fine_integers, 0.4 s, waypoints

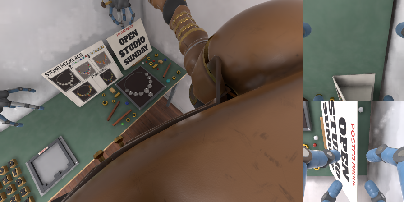R 877 -397 289, 1 0 -100, 78 -62 1, 69, tips 0 -44 178, 45 0 179, 0 45 179, -45 0 179. L 737 417 168, 2 -20 -98, 68 72 -13, 190, tips 0 105 179, 105 0 179, 0 -105 179, -105 0 179. Base. Camera 85 -36 812, 31 -25 -92, -61 -79 0
87665,-39683,28905,28284,13634,136,6911,0,-4414,17844,4457,2,17863,4,4456,17863,-4454,3,17863,73685,41747,16802,11098,28227,-2783,19034,0,10505,17898,10490,1,17883,-1,-10489,17884,-10488,0,17884,0,0,0

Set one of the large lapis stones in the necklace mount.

87665,-39683,25905,28189,13768,41,6464,0,-4314,17843,4084,2,17852,4,4083,17852,-4080,3,17852,73742,41727,16765,11101,28236,-2780,19005,0,10510,17901,10482,1,17934,0,-10481,17934,-10479,-1,17934,2,-16,-4
